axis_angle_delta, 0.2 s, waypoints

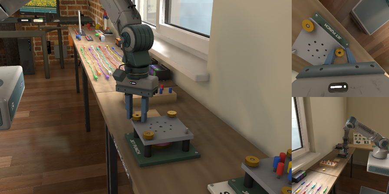R 509 -134 79, 0 0 -100, -77 64 0, 35. Base. Camera 326 -883 428, 25 90 -35, 96 -26 2

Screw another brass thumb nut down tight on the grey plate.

position: 0.0 -0.1 0.1; rotation: 0.00 0.00 1.00 27.5
